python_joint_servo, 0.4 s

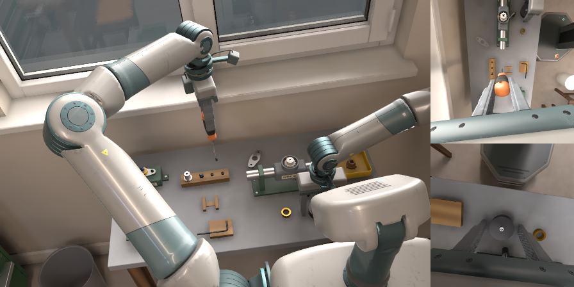R joints 97 21 -112 121 -95 70 -81, 465 -49 15, 0 0 -100, 0 100 0, 78. L joints 138 35 -126 97 127 -83 147, 584 234 333, 0 0 -100, -99 -17 0, 31. Torso joints 624. Base. Camera -235 191 1151, 67 3 -74, -8 -99 -11
right.servo_j([1.684, 0.369, -1.956, 2.106, -1.659, 1.222, -1.408])
right.gripper.move(0.078)
left.servo_j([2.402, 0.612, -2.196, 1.694, 2.211, -1.441, 2.567])
left.gripper.move(0.031)
torso.move(0.624)
base.move(0.000, 0.000, 0.000)

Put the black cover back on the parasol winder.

right.servo_j([1.684, 0.369, -1.956, 2.105, -1.658, 1.223, -1.409])
right.gripper.move(0.072)
left.gripper.move(0.022)
